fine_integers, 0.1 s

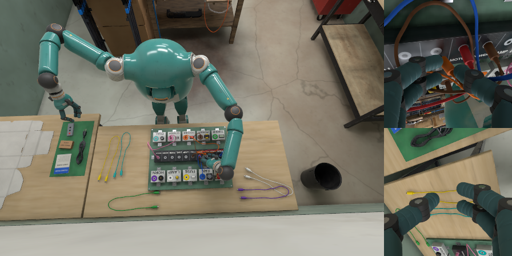R 311 -467 1056, 33 0 -94, -90 32 -32, 19, tips 0 -19 146, 12 18 147, -12 18 147. L 520 255 903, -52 -29 -80, 8 -95 29, 12, tips 0 15 146, 12 -14 146, -12 -14 146. Base. Camera 762 166 1951, -38 1 -93, 4 100 -1
31063,-46715,105564,-16690,23138,-2847,1930,0,-1871,14574,1151,1786,14697,-1151,1753,14657,51969,25512,90297,27226,-47,-7855,1208,0,1524,14559,1152,-1383,14618,-1151,-1405,14638,0,0,0

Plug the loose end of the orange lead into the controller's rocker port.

31044,-46706,105558,-16691,23139,-2847,1948,0,-1864,14577,1151,1794,14711,-1152,1734,14656,51933,25418,90297,27225,-47,-7860,1259,0,1552,14562,1151,-1416,14616,-1151,-1438,14636,-5,1,0
